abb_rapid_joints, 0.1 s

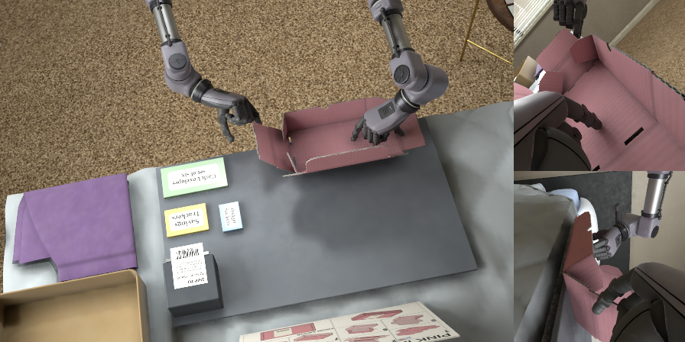R joints -21 21 95 106 -39 -145, 382 -229 763, 79 12 -60, 13 93 35, 41, tips 15 8 124, 24 84 126, 5 43 74, -11 40 66, -27 38 60. L joints 16 -7 68 33 -81 -100, 472 98 727, 14 -5 -99, 9 100 -4, 76, tips 15 17 120, 26 -105 124, 5 -44 74, -11 -40 67, -27 -38 60. Torso joints 595. Base. Camera 1310 -291 2216, -49 4 -87, 24 97 -9
T_ROB_R: MoveAbsJ [-21.4,21.3,95.4,106.3,-38.7,-145.3], vmax, fine, tool0;
T_ROB_R: g_MoveTo 41.0;
T_ROB_R: Set_thumb [14.9,8.0,124.1];
T_ROB_R: Set_index [23.9,84.4,126.2];
T_ROB_R: Set_middle [5.0,43.4,74.5];
T_ROB_R: Set_ring [-11.3,40.2,66.2];
T_ROB_R: Set_little [-27.0,37.6,59.6];
T_ROB_L: MoveAbsJ [16.5,-7.0,67.6,33.4,-80.6,-100.3], vmax, fine, tool0;
T_ROB_L: g_MoveTo 76.3;
T_ROB_L: Set_thumb [15.0,17.1,120.0];
T_ROB_L: Set_index [25.9,-104.8,124.2];
T_ROB_L: Set_middle [5.0,-43.5,74.3];
T_ROB_L: Set_ring [-11.3,-39.8,66.5];
T_ROB_L: Set_little [-27.0,-37.6,59.6];
Set_torso [594.8];
Set_base [0.0,0.0,0.0];

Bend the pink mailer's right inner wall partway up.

T_ROB_R: MoveAbsJ [-16.5,22.0,94.2,103.0,-48.8,-136.4], vmax, fine, tool0;
T_ROB_R: g_MoveTo 41.4;
T_ROB_R: Set_thumb [15.0,7.5,124.1];
T_ROB_R: Set_index [23.9,84.8,126.2];
T_ROB_R: Set_middle [5.0,43.4,75.2];
T_ROB_R: Set_ring [-11.3,39.9,66.7];
T_ROB_R: Set_little [-27.0,37.4,60.2];
T_ROB_L: MoveAbsJ [15.8,-7.6,66.8,30.5,-79.3,-100.8], vmax, fine, tool0;
T_ROB_L: g_MoveTo 61.3;
T_ROB_L: Set_thumb [15.6,16.8,120.0];
T_ROB_L: Set_index [23.9,-90.1,127.4];
T_ROB_L: Set_middle [5.0,-44.1,74.4];
T_ROB_L: Set_ring [-11.3,-40.4,67.3];
T_ROB_L: Set_little [-27.1,-37.3,60.0];
Set_torso [594.0];
Set_base [0.1,0.0,0.0];
